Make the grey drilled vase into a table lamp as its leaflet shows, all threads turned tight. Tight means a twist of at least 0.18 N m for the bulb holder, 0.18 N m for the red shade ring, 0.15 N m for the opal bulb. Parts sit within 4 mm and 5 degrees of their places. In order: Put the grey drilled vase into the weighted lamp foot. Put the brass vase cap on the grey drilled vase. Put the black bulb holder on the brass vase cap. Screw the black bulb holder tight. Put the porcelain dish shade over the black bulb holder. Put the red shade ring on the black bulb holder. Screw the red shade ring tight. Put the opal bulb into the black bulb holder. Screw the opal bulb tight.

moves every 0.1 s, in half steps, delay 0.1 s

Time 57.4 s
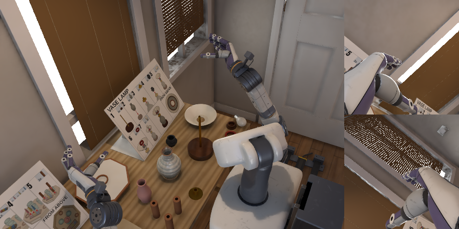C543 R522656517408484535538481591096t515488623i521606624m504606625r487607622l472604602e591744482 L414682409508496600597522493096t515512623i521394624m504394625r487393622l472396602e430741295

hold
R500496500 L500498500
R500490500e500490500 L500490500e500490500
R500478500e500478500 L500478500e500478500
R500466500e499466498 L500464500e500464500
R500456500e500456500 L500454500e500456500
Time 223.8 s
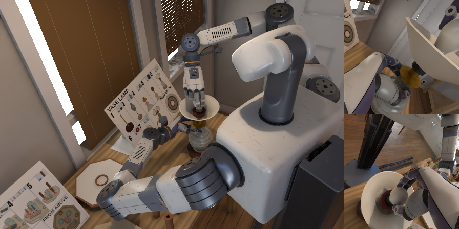C543 R509692476501600500482500402036t514521624i524572625m507572624r491540559l479539553e588627502 L508728476595531496496500400036t515480624i524431626m506427626r490457556l478458551e439701376

R500504500499628502500
R500504500499624502500
R500502500499614502500t505524494r499501499l500501499
R500502500499598502500e529416461
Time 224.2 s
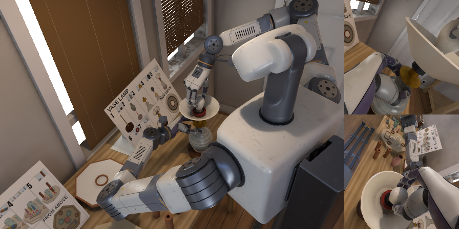C543 R509692476501600500417500444036t514521624i524572625m507572624r490541557l479540552e605620499 L508728476595531497496500400036t515480624i524431626m506427626r490457556l478458551e439701376

R498504499499586502500
R500504500499570502500r500501499l500501499
R500502500500556500500e460396439
R500504500500546500500e468430456
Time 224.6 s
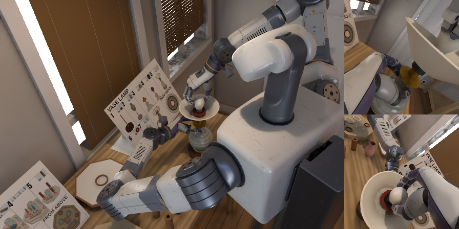C543 R509692476500600500400500492036t515520624i524572625m507572624r490542556l478541551e602601489 L508728476595531497496500400036t515480624i524431626m506427626r490457556l478458551e439701376

R500504500501544498500e479462475
R500504500500542500500e493492497
R500504500500548500500e503520517
R500504500500566500500e506554538
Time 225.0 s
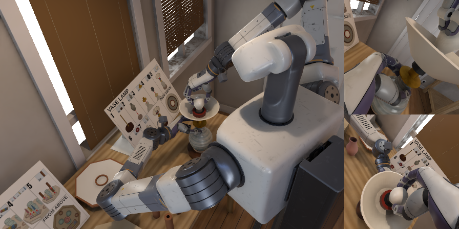C543 R509692476500600500401500517036t515521624i524572625m506572624r490542556l478541551e600598487 L508728476595531496496500400035t515479624i524431626m506427626r490457556l478458551e439701376

R499504502500586500500e490574550
R499504502500604500500e451554539
R499504502500616500500m499491498r500501500
R499504502503624499500e374480485
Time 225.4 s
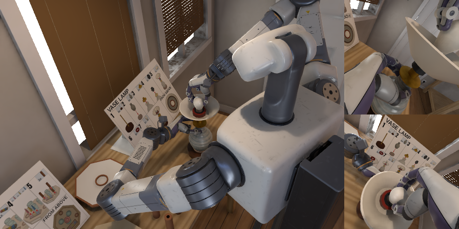C543 R509692476499600499429500571036t515520624i524572625m506572624r490543556l478541551e593607493 L508728476595531496496500400036t515480624i524431626m506427626r490457556l478458551e439701376

R499504502503628499500
R499504502501630498500e367480464
R501504503501628498500
R501504503501628498500
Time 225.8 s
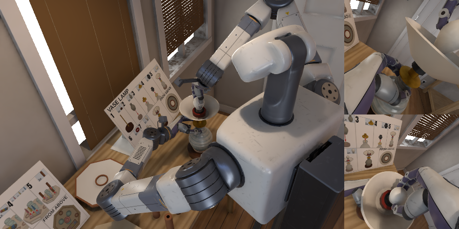C543 R509692476499600500504500600036t515520624i524572625m506571625r490543556l478541551e570603488 L508728476595531497496500400035t515479624i524430626m506427626r490457556l478458551e439701376

R501504503501626498500e416514476
R501504503501600498500
R501502503499556497500
hold
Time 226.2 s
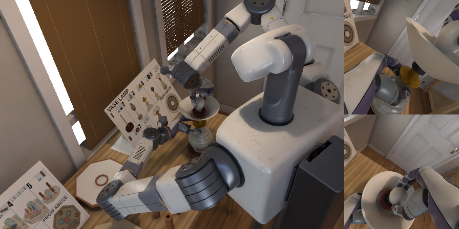C543 R509692476500600500563500577036t515520624i524572625m505571625r490543556l478541551e559605484 L508728476595531497496500400035t515479624i524430626m506427626r490457556l478458551e439701376

hold
hold
hold
R501504503501494498500t501517496i499492498m500494498
R501504503501488498500t500505500i500498500m500498500
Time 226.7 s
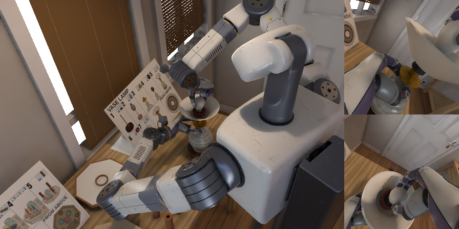C543 R509692476500600500563500578036t515520624i524572625m505571625r490543556l478541551e559605484 L508728476595531497496500400035t515479624i524430626m506427626r490457556l478458551e439701376

R501502503500482500500t500499500i500501500m500501500
R501502503500474500500t500497500i500504500m500504500
R499502502500440500500t500496500i500506500m500506500
R499502502500404500500t500494500i500507500m500508500r500500503l501498502e555488515
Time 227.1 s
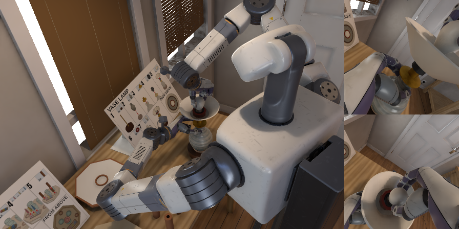C543 R509692476500600500547500588044t515516624i524576625m505575625r490543556l478541551e561605485 L508728476595531497496500400035t515479624i524431626m506427626r490457556l478458551e439701376

R500500500500380500500t500496500m501505500r500498506l500498505
R500500500499374502500t500498500r500499504e601498530
R498500499499374502500r500498506
R498500499499372502500t500501500l500501503e630524535
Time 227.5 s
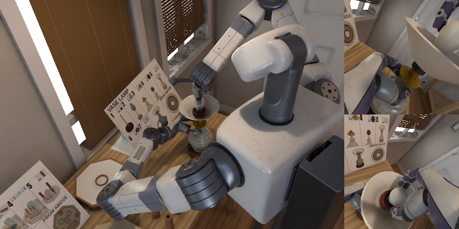C543 R509693476500600500471500596053t515512624i524580625m506580625r490541562l478539555e578604490 L508728476595531497496500400035t515479624i524431626m506427626r490457556l478458551e439701376

R501500498500372500500r500498503
R501498498499376502500r500500502l501500502e628536518
R500498500499390502500
R499498502499408502500l500500501e565504493
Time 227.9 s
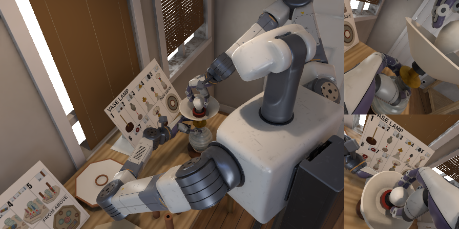C543 R509693476501600500412501547052t515513624i524580625m506580625r490540566l479540558e600610495 L508728476595531497496500400035t515480624i524431626m506427626r490457556l478458551e439701376

R499500502499420502500l500500501
R497500501499426502500e529510500
R497498501499430502500e530552521
R499498502499430502500l500499501e527584532
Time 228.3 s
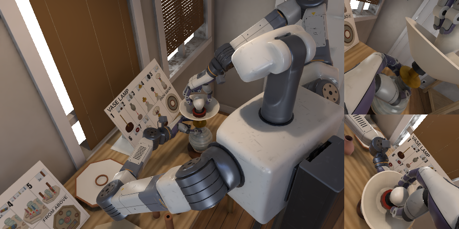C543 R509693476501600500400501505052t515513624i524580625m506580625r490541566l479540559e607613495 L508728476595531497496500400035t515479624i524431626m506427626r490457556l478458551e439701376

R499500502499430502500e522602537
R499502502499420502500e507614537
R500500500500410500500e486614533
R502500501500398500500
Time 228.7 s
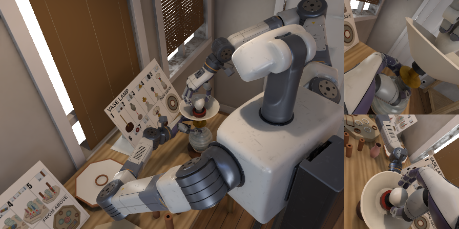C543 R509692476500600500413500451052t515513624i524580625m506580625r490541566l478539560e608633502 L508728476595531497496500400035t515480624i524431626m506427626r490457556l478458551e439701376

R500500500500386500500
R498502499500378500500
R498502499500374500500e390522508
R500500500500372500500
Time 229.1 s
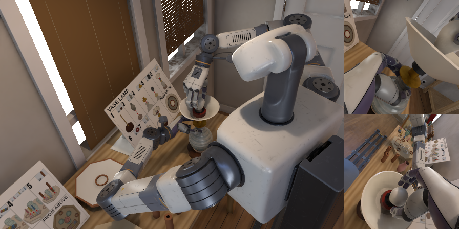C543 R509692476500600500460500408052t515513624i524580625m506580625r490541566l478539560e593642505 L508728476595531497496500400035t515480624i524431626m506427626r490457556l478458551e439701376

R500500500500372500500e384494492
R500500500500372500500
R500502500503374499500e395482479
R499500502504372500500e403458472
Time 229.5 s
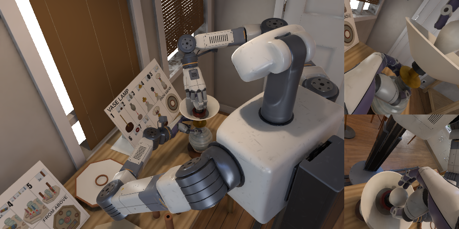C543 R509692475499600498540499408052t515513624i524580625m506580625r490541566l478539560e573642503 L508728476595531497496500400035t515480624i524431626m506427626r490457556l478458551e439701376

R499500502504372500500e414418462
R501498503503394499500e437418464
R501498503504436497500
hold
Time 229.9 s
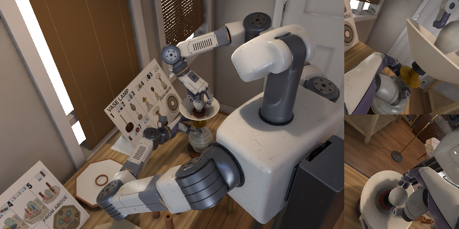C543 R509692475500600499592500460052t515513624i524580625m506580625r490541566l478539560e561630497 L508728476595531497496500400035t515479624i524430626m506427626r490457556l478458551e439701376

hold
hold
R500502500500506500500t500505500i500495500m500496500
R500502500500512500500t500512500i500488500m500488500
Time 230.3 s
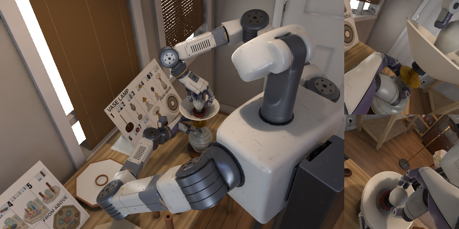C543 R509692476500600500593500464052t515513624i524580625m506580625r490541566l478539560e561630497 L508728476595531497496500400035t515479624i524431626m506427626r490457556l478458551e439701376

R500500500500518500500t500508500i500492500m500492500
R500500500500526500500t500505499i499500500m500500499r500500499l501500499
R500502500500558500500t502513497i499499499m500499498r500500497l501500497e530504512
R500502500500596500500t503522495i499494499m500494498
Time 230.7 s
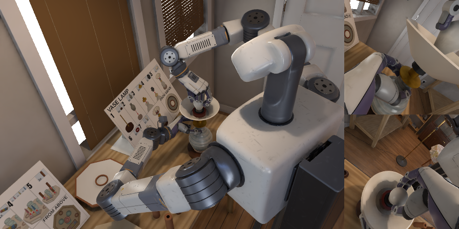C543 R509692475500600500584500446040t514519624i523574625m506573624r490541565l479539559e563631498 L508728476595531497496500400035t515479624i524431626m506427626r490457556l478458551e439701376

R502502501500620500500t503522495i499492498r500500497l501500497e577500523
R503502499499626502500t503524494i499488498m499490498r500500497l501501497
R503500499499628502500t503524494e604492518
R501502498499628502500r500500497l500500498
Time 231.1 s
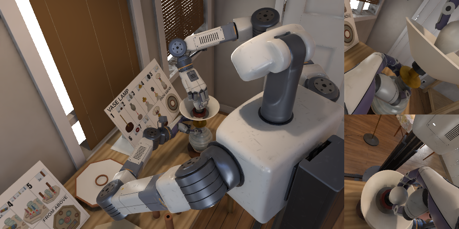C543 R509693476500600500522500402036t513520624i523572625m506571624r491540561l480540555e578631502 L508728476595531497496500400036t515480624i524431626m506427626r490457556l478458551e439701376

R500502500500628500500t504525494l500500498e615482504
R500502500499628502500r499500497l500500498e611474495
R500502500499628502500
R500502500499626502500e587444475
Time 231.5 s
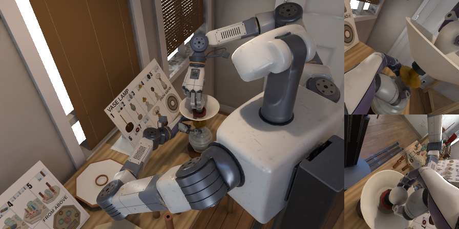C543 R509693476500600501452501412036t514521624i523572625m506571624r490540558l479540553e598626501 L508728476595531497496500400036t515480624i524431626m506427626r490457556l478458551e439701376

R498502499499614502500r500501499l500501499
R499502497499600502500e519398454
R497502496499586502500
R498502499499570502500r500501499l500501499
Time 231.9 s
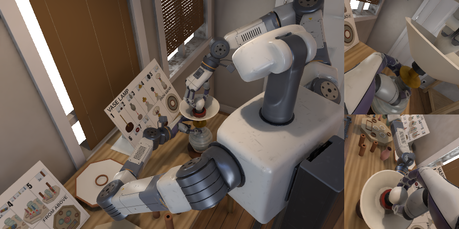C543 R509693476500600500404500471036t514521624i523572625m506571624r490541557l479541552e604609494 L508728476595531497496500400036t515480624i524431626m506428626r490457556l478458551e439701376

R498502499500554500500e462408445
R498502499500544500500e474448466
R498502499500540500500r500501499e487478485
R500502500500542500500e497500501
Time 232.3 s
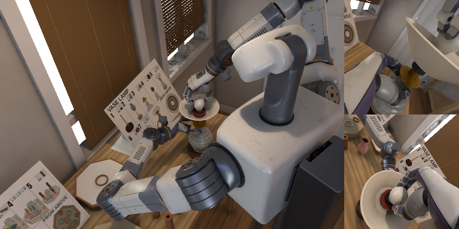C543 R509693476500600500400500499036t513520624i523572625m506571624r490542556l478541551e599597486 L508728476595531497496500400035t515480624i524431626m506427626r490457556l478458551e439701376

R498502499500546500500e506528520
R498504499502566501500e506562543
R497502501502590501500e484570548
R499502502502612501500e443554537
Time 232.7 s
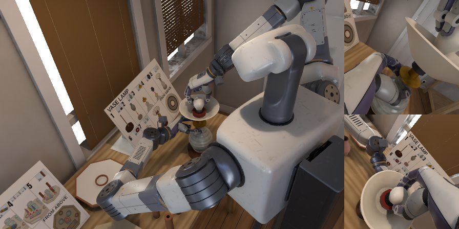C543 R509693476500600500406500534036t513521624i523572625m506571624r490542556l478541551e600605492 L508728476595531497496500400035t515480624i524431626m506428626r490457556l478458551e439701376

R496502503500622500500
R496502503502626501500
R496502503502626501500e365478472
R499502502503628499500
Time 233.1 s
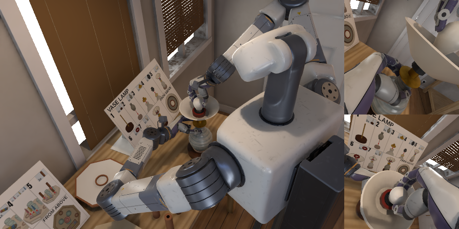C543 R509693476500600500466500594036t514520624i523572625m506571624r490542556l478541551e580606492 L508728476595531497496500400035t515480624i524431626m506427626r490457556l478458551e439701376

R499502502501628498500e384494465
R498502504501628498500
R500502504501628498500
R501502503501596498500e447514486
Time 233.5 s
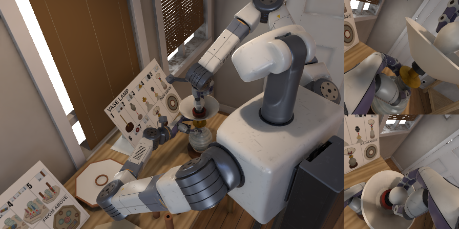C543 R509693476500600500536500593036t513520624i523572625m506571624r490542556l478541551e562607487 L508728476595531497496500400035t515479624i524431626m506427626r490457556l478458551e439701376

hold
hold
R500500504500502500500
hold
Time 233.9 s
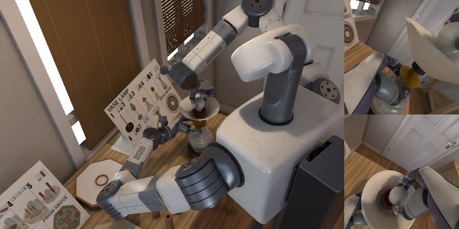C543 R509693476500600500563500577036t514520624i523572625m506571624r490542556l478541551e558607486 L508728476595531497496500400035t515479624i524430626m506427626r490457556l478458551e439701376

hold
hold
R500502504502494501500t503520496i499491498m501493498
R500502504502488501500t501508499i500497499m500497499
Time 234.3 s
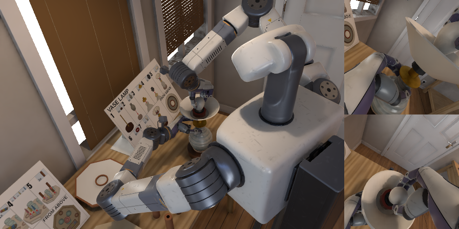C543 R509693476500600500562500579037t514520624i523572625m506571624r490542556l478541551e559607486 L508728476595531497496500400035t515479624i524430626m506427626r490457556l478458551e439701376

R500500504500482500500t500499500i500501500m500501500
R498500504500474500500t500498500i500503500m499503500
R498502504500442500500t500496499i500505500m500505500
R499502502500406500500t501494499i500507500m500508500r500498503l501498502
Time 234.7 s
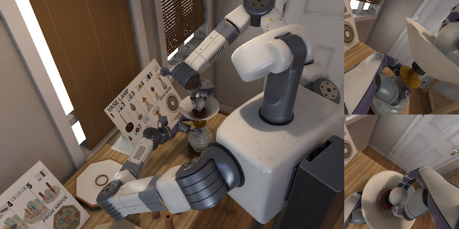C543 R509693476500600500540500592045t514516624i523576625m505575624r490542556l478541551e561607487 L508728476595531497496500400035t515479624i524431626m506427626r490457556l478458551e439701376

R500500500500380500500t501495500m501506501r500498506l501498505e580488522
R501498498502374501500t501498501r500499505l500499504
R501498498502374501500r500500503l500499503e614504530
R499500497500372500500r500500502l500500502
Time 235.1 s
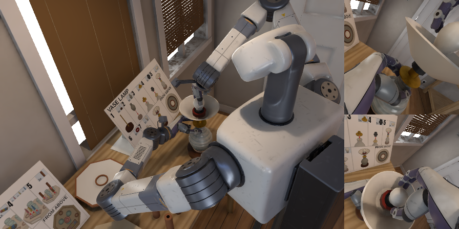C543 R509693476500600500471500596053t514512625i523580625m506580625r490541561l478539555e578606492 L508728476595531497496500400035t515479624i524431626m506427626r490457556l478458551e439701376

R498500499500372500500r500500502e636530526
R500500500499376502500r500500502l500500502
R500498500499390502500r500500502e601522506
R500498500499406502500t500501500r500500502l500500502e567502494
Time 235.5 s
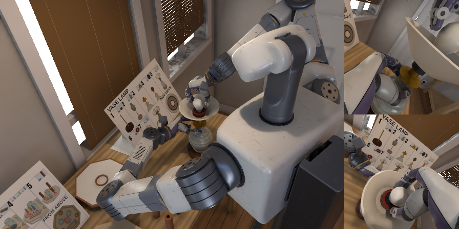C543 R509693476501600500412500547052t515513625i523580625m506580625r490540564l478539558e600612495 L508728476595531497496500400035t515480624i524431626m506427626r490457556l478458551e439701376

R498498499499416502500r500500502
R498500499499426502500
R498498504499432502500l501500501e525534512
R498500504499436502500e523568526
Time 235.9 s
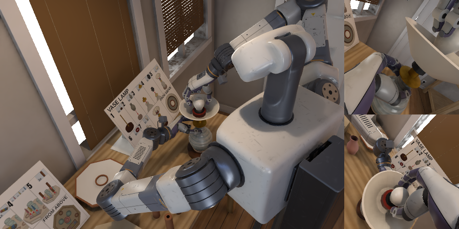C543 R508693476500600501400500493052t515513625i523580625m506580625r490540566l479539559e606612495 L508728476595531497496500400035t515479624i524430626m506427626r490457556l478458551e439701376

R499500502500434500500e523596535
R500500500500424500500
R502500501500414500500
R500500500500404500500
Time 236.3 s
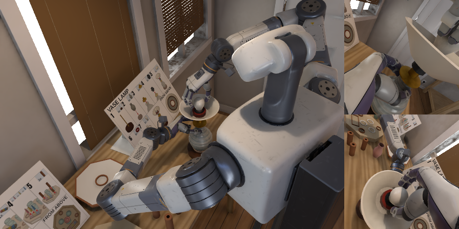C543 R509693476500600501412500453052t515513625i523580625m506580625r490540566l479539560e608628501 L508728476595531497496500400035t515480624i524431626m506427626r490457556l478458551e439701376

R500502500500392500500
R501500498500380500500e415542517
R500500500498374499500
R498500499500372500500e386518504
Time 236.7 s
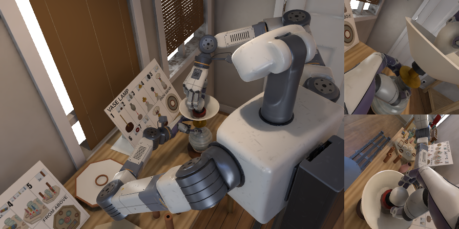C543 R509693476499600500476500403052t515513625i523580625m506580625r490540566l479539560e594637504 L508728476595531497496500400035t515480624i524431626m506427626r490457556l478458551e439701376

R500502500501372498500
R500502500503372499500e389498487
R502502501503372499500
R500500500503372499500e401486475
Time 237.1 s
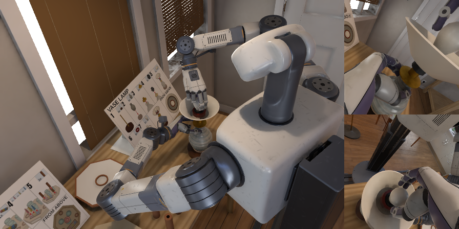C543 R509693476499600499545500411052t515513625i523580625m506580625r490540566l479539560e574639502 L508728476595531497496500400035t515480624i524431626m506427626r490457556l478458551e439701376

R499500502504372497500e412456467
R499500502504386497500e428426461
R501498503504428497500
hold
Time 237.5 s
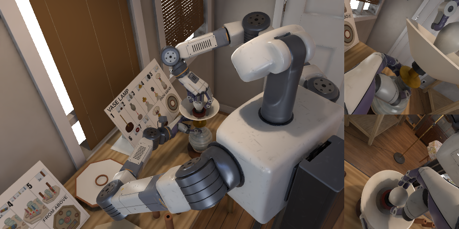C543 R509693475500600499592500462052t515513625i523580625m506580625r490540566l479539560e561630497 L508728476595531497496500400035t515479624i524430626m506427626r490457556l478458551e439701376

R501500503502494501500 Li498513497
hold
Rt500502500i500498501m500498500
R500500500500504500500t500512500i500488501m500488500
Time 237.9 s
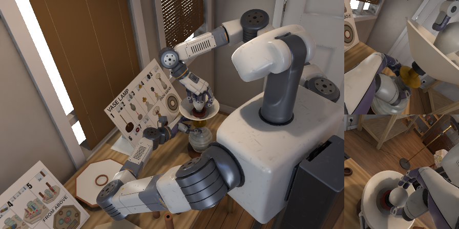C543 R509693476500600500593500464049t515514625i523579626m506579625r490540566l479539560e561630497 L508728476595531497496500400035t515479624i524431626m506427626r490457556l478458551e439701376

R500500500500510500500i500488500e503492499
R499502502500516500500t501505499i500499499m500499499
R500502500500520500500t502512497i500500498m500499498r500500498l500500498
R502502501500548500500t503521495i499494498m500494497r500500497
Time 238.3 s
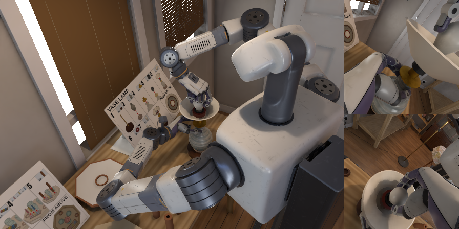C543 R509693476500600500590500457040t514519624i524574625m506574625r490540566l479539559e561629497 L508728476595531497496500400035t515479624i524431626m506427626r490457556l478458551e439701376

R503500499500586500500t503523494i499491498m500491497l501500497e547504518
R503500499500614500500t503524494i499488498m499489497r500500497
R503500499500626500500m499489497r500500497l501500498e586498523
R501500498499628502500l500500498
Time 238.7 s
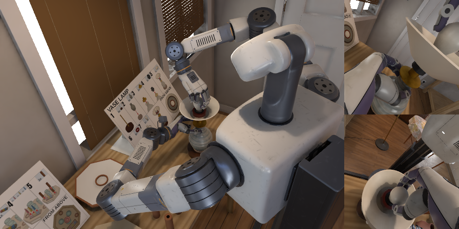C543 R509693476500600501538501408037t514520624i524572625m506572624r491540561l480539556e572630500 L508728476595531497496500400035t515480624i524431626m506427626r490457556l478458551e439701376

R501502498499630502500r500500497l500500498e606490515
R500502500499628502500t503525494l500500498
R500502500497630501500r499500497l500501498e612474497
R498502499499630502500
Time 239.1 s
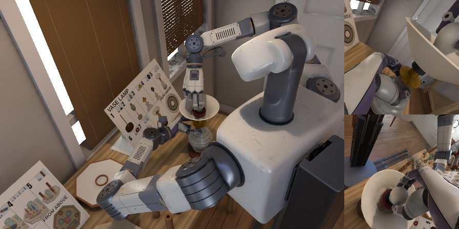C543 R509694476501600501458501409036t514520624i524572625m506572624r490540558l479540553e591627502 L508728476595531497496500400035t515480624i524431626m506427626r490457556l478458551e439701376

R498502499499628502500e591444476
R498502499498618504500r500501499l500501498
R496502498498608504500e525394452 Lt503475494
R496502498501596503500
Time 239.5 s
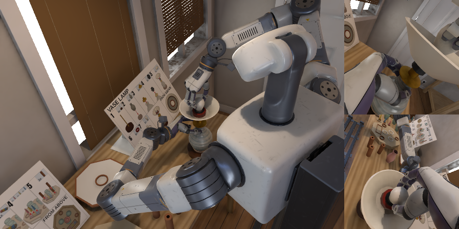C543 R509694476500600500411500455036t514520624i524571625m506572624r490541557l478541551e604615496 L508728476595531497496500400035t515480624i524431626m506428626r490457556l478458551e439701376

R497500501502574501500r500501499l500501499e464376432
R497500501500556500500e473428454
R497502501499544502500e488470479
R499502502499542502500i498490498r500502499e492486489
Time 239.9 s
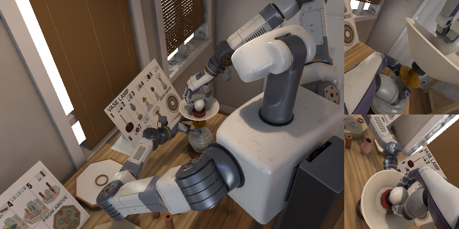C543 R509694476500600500400500499036t514520624i524571625m506572624r490542556l478542551e599598487 L508728476595531497496500400035t514480624i524431626m506428626r490457556l478458551e439701376

R498502499500540500500e500504504
R497502501501542498500e509528519
R497502501501560498500e510560540
R498502504502586501500e491580551
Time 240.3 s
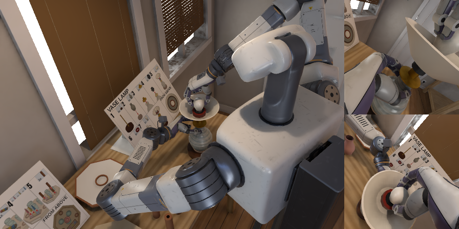C543 R509694476501600500405501531036t513520624i523572625m506572624r490543556l478542550e600602490 L508728476595531497496500400035t514480624i524431626m506428626r490457556l478458551e439701376

R498502504502606501500
R498502504502620501500
R498502504502626501500e374480485
R498502504502628501500
